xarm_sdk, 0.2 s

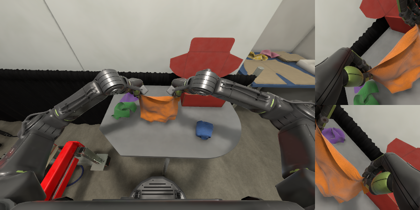R 499 -92 987, 17 5 -98, 94 29 18, 0, tips 15 46 122, 21 58 125, 4 55 124, -12 53 122, -28 55 109. L 498 91 986, 15 -5 -99, -94 30 -16, 0, tips 15 -46 124, 23 -52 126, 3 -45 124, -13 -46 122, -28 -49 110. Base. Head 0 48. Camera 102 0 1360, 67 0 -74, 0 -100 0
right.set_servo_cartesian([499.3, -91.7, 987.4, 169.9, 0.0, 107.3])
right.set_gripper_position(0)
right.move_thumb(15.3, 46.1, 121.6)
right.move_index(20.8, 58.2, 124.9)
right.move_middle(4.0, 55.4, 124.0)
right.move_ring(-12.4, 52.6, 121.8)
right.move_little(-28.1, 55.4, 109.2)
left.set_servo_cartesian([497.9, 91.0, 986.4, -170.9, 0.0, -107.8])
left.set_gripper_position(0)
left.move_thumb(15.2, -46.3, 123.9)
left.move_index(23.4, -52.3, 126.3)
left.move_middle(3.2, -45.3, 124.5)
left.move_ring(-12.6, -46.5, 121.9)
left.move_little(-27.9, -48.9, 109.5)
base.move(0.0, 0.0, 0.0)
head.move(-0.1, 47.9)

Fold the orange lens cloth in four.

right.set_servo_cartesian([512.0, -92.0, 978.2, 170.7, 0.1, 107.3])
right.move_thumb(17.8, 59.1, 115.5)
right.move_index(20.1, 47.0, 120.7)
right.move_middle(4.6, 51.9, 122.1)
right.move_ring(-12.4, 52.5, 121.8)
right.move_little(-28.0, 55.4, 109.3)
left.set_servo_cartesian([511.0, 91.1, 976.2, -171.7, -0.3, -107.7])
left.move_thumb(18.2, -69.7, 112.0)
left.move_index(19.1, -34.0, 119.0)
left.move_middle(4.5, -40.0, 121.6)
left.move_ring(-12.6, -46.4, 121.9)
left.move_little(-27.8, -48.9, 109.5)
base.move(0.0, -0.1, 0.0)
